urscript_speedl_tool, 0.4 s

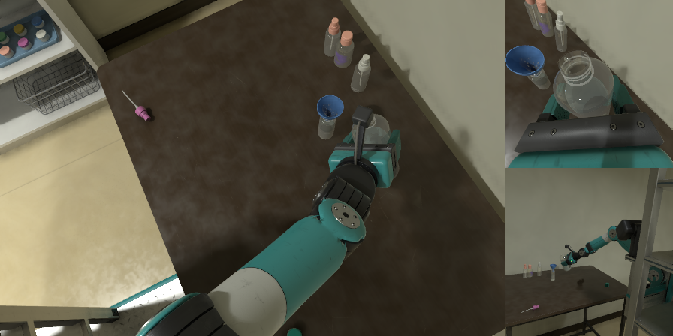R 150 676 282, 42 52 75, 89 -40 -22, 63. Camera 807, -9 94 33, 100 10 0

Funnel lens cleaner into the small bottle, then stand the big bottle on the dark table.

speedl(in_tool([-0.141, 0.099, -0.104, 0.21, 0.30, 0.47]), a=5)
rq_move(107)
